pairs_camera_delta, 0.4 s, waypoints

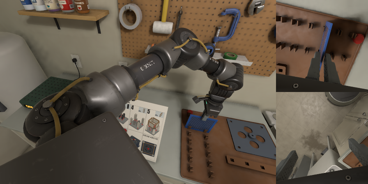R 466 406 71, 0 73 68, -59 -55 59, 110. L 354 135 686, 0 73 68, 26 -66 70, 9. Base. Head 54 43. Camera 1584, 0 -73 -68

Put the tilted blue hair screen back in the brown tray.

R: position x=+0 y=+0 z=+0 | L: position x=+0 y=-7 z=-6 rotation rx=-0.1 ry=+0.0 rz=+0.0 grip=+16 | base forward=+0 left=+0 turn_left=+0.0 | head pan=-0.1 tilt=+0.0
